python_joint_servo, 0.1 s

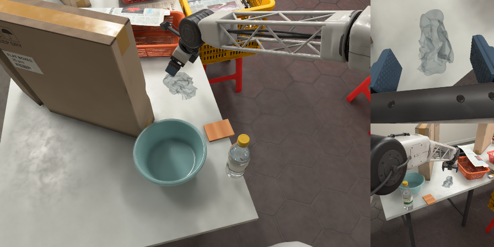R joints 11 42 23 48 10 41 159, 1230 -222 900, 45 3 -89, 7 -100 0, 94. Camera 831 368 1597, 30 -45 -84, -87 -49 -4
arm.servo_j([0.199, 0.737, 0.406, 0.832, 0.181, 0.721, 2.768])
arm.gripper.move(0.094)

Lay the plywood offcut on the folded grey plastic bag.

arm.servo_j([0.200, 0.717, 0.421, 0.851, 0.208, 0.700, 2.722])
